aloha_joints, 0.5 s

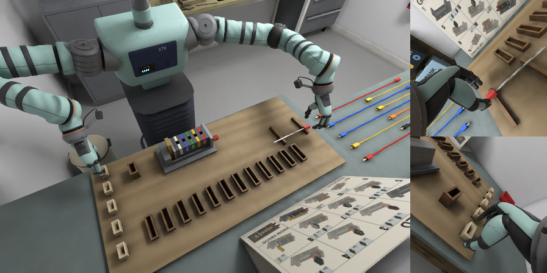R joints 96 108 -90 140 -137 63 -128, 439 -312 65, 0 0 -100, 100 0 0, 35, tips 13 7 104, 13 72 105, 5 37 62. L joints 61 78 -35 82 102 -84 42, 606 424 75, -13 -4 -99, -99 0 13, 35, tips 13 -16 104, 17 -64 105, 4 -63 105. Torso joints 169. Camera 864 -145 646, -53 26 -81, 45 89 -1
[1.072, 1.353, -0.607, 1.430, 1.784, -1.472, 0.739, 0.43, 0.013, -0.016, 0.104, 0.017, -0.064, 0.105, 0.004, -0.063, 0.105, 1.683, 1.880, -1.575, 2.442, -2.393, 1.093, -2.241, 0.43, 0.013, 0.007, 0.104, 0.013, 0.072, 0.105, 0.005, 0.037, 0.062, 0.169]

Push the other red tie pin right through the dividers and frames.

[1.056, 1.348, -0.608, 1.434, 1.763, -1.450, 0.736, 0.43, 0.013, -0.016, 0.104, 0.017, -0.064, 0.105, 0.004, -0.063, 0.105, 1.683, 1.880, -1.576, 2.443, -2.394, 1.094, -2.241, 0.44, 0.013, 0.007, 0.104, 0.013, 0.072, 0.105, 0.005, 0.037, 0.062, 0.169]
